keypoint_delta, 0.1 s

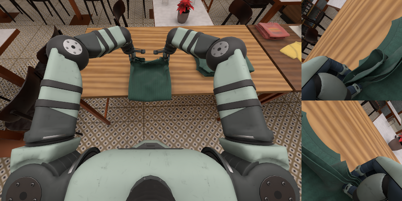R 95 518 558, 2 100 -10, -3 10 99, 0, tips 13 39 101, 19 49 106, 3 46 104, -10 42 103. L -111 514 552, 0 99 -10, 2 -10 -99, 0, tips 14 -37 102, 19 -50 106, 3 -49 105, -10 -43 102. Base. Head 0 63. Camera 1399, 0 89 45, 100 0 0

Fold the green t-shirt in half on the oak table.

R500517508499500497499500497t505528482i497476488m501491496r500500500 L500518508501498496501499496t504471482i497523489m501512494r500500500 B500500500
